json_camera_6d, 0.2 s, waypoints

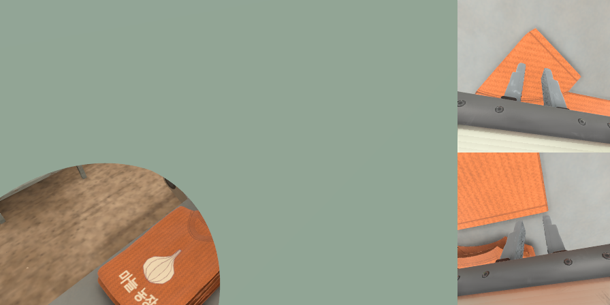R 133 197 858, 8 83 56, 75 32 -58, 28. L 526 -11 1104, 29 88 37, -66 47 -59, 26. Base. Camera 750, -8 -83 -56
{"right": {"position": [0.133, 0.197, 0.858], "rotation": [0.659, -0.461, 0.595, 0.749, 0.321, -0.580], "gripper": 0.028}, "left": {"position": [0.526, -0.011, 1.104], "rotation": [0.696, 0.074, -0.714, -0.658, 0.465, -0.593], "gripper": 0.026}, "base": [0.000, 0.000, 0.000]}

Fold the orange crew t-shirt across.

{"right": {"position": [0.138, 0.217, 0.866], "rotation": [0.659, -0.461, 0.595, 0.748, 0.321, -0.580], "gripper": 0.028}, "left": {"position": [0.542, 0.012, 1.101], "rotation": [0.683, 0.036, -0.730, -0.657, 0.466, -0.592], "gripper": 0.026}, "base": [0.000, 0.000, 0.000]}
